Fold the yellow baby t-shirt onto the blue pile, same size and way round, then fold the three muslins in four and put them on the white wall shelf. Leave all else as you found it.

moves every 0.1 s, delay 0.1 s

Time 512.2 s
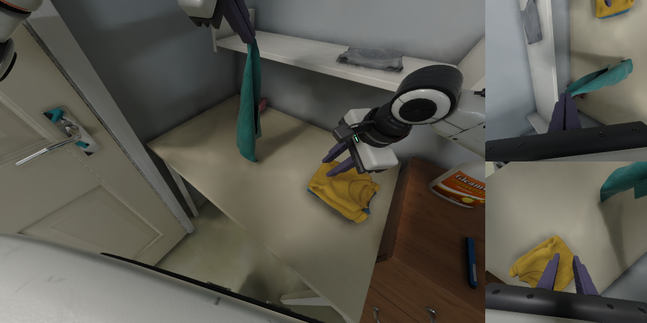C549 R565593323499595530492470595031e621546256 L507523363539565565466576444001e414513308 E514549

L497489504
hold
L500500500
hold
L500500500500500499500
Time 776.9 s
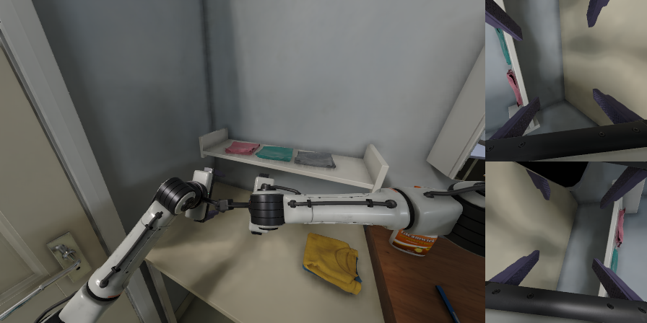C524 R515589364502557582515418556125e587542292 L481590376520555581483583447124e425599279 E503524

R505512498499501499500 L500511500
hold
hold
L500500500
hold
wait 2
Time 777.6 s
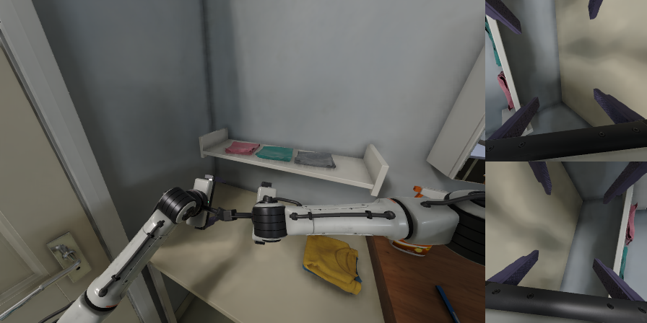C524 R518596363504558581515419557128e588545292 L481597376521556580484583447128e424601276 E503524

R500499501 L500500501
hold
hold
hold
hold
hold
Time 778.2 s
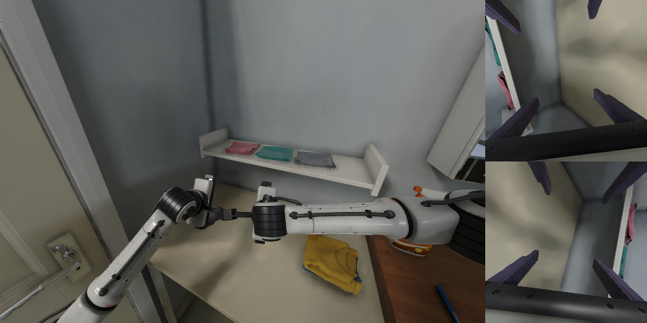C524 R518596363504558581515419557128e588545292 L481597376521556580484583447128e424601276 E503524

hold
hold
hold
hold
hold
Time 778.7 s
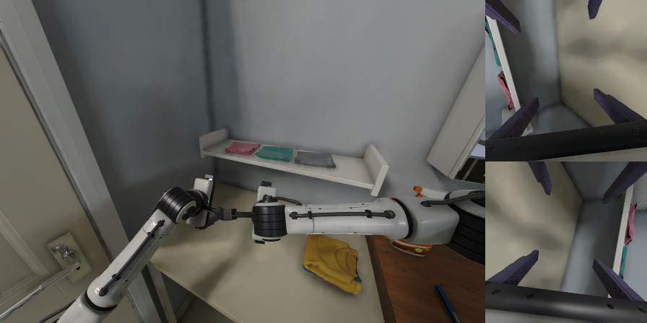C524 R518596363504558581515419557128e588545292 L481597376521556580484583447128e424601276 E503524

done
